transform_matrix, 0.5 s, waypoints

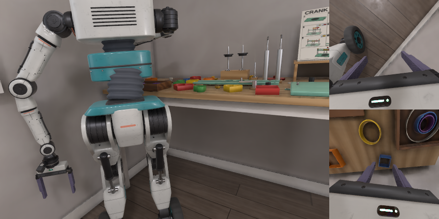R 584 -30 875, 20 11 -97, -48 88 0, 64. L 40 401 361, 0 0 -100, 0 100 0, 128. Base. Camera -868 -26 988, 95 -17 -26, -20 -98 -7
right matrix: -0.852 -0.483 0.201 0.584 -0.471 0.875 0.109 -0.030 -0.229 -0.002 -0.974 0.875; gripper: 0.064
left matrix: -1.000 -0.001 0.000 0.040 -0.001 1.000 0.000 0.401 0.000 0.000 -1.000 0.361; gripper: 0.128
base: 0.000 0.000 0.000

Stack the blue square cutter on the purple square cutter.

right matrix: -0.852 -0.484 0.201 0.583 -0.471 0.875 0.109 -0.030 -0.229 -0.002 -0.974 0.850
